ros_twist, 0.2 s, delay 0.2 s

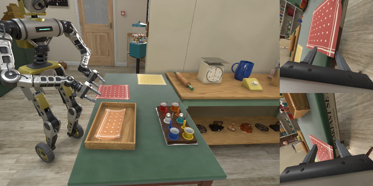R 507 8 8, 70 41 -58, -50 -30 -82, 61. L 391 196 8, 84 7 -53, -49 -29 -82, 60. Base. Camera 1180 -694 543, -39 80 -46, 89 46 4

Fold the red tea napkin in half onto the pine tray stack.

right_twist: {linear: {x: 0.007, y: 0.006, z: 0.034}, angular: {x: 0.00, y: 0.00, z: 0.00}}
right_gripper: {position: 0.056}
left_twist: {linear: {x: 0.001, y: 0.003, z: 0.034}, angular: {x: 0.00, y: 0.00, z: 0.00}}
left_gripper: {position: 0.055}
cmd_vel: {linear: {x: 0.000, y: 0.000}, angular: {z: 0.00}}
